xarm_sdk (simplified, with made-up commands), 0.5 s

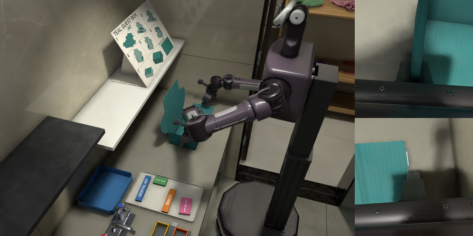R 496 -298 15, 37 -11 -92, -4 -99 10, 0. L 494 103 20, 35 1 -94, 2 -100 0, 10. Base. Camera 52 1225 1276, 29 -69 -66, -93 -37 -2
right.set_servo_cartesian([496.1, -298.4, 15.4, 173.5, -22.1, 0.3])
right.set_gripper_position(0)
left.set_servo_cartesian([493.8, 103.1, 20.2, 179.8, -20.7, 1.4])
left.set_gripper_position(75)
base.move(0.0, 0.0, 0.0)

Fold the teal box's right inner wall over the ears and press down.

right.set_servo_cartesian([497.4, -288.5, 43.5, 177.1, -21.5, 0.5])
right.set_gripper_position(1)
left.set_servo_cartesian([493.6, 102.2, 12.6, 179.7, -21.9, 1.5])
left.set_gripper_position(69)
